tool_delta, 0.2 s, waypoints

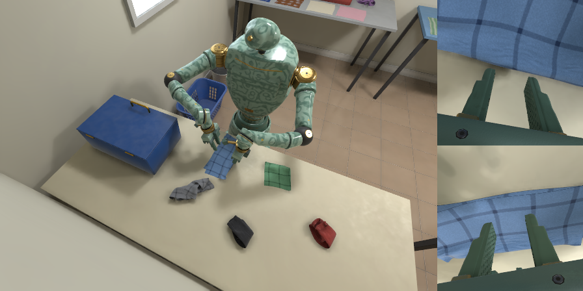R 2 909 614, 33 93 -17, 40 3 91, 35. L 104 908 533, -13 99 8, 44 -1 90, 35. Base. Camera 960, 1 83 56, 100 -1 0

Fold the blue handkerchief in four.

R500488511502499509500 L507506510500500505500 B500500500
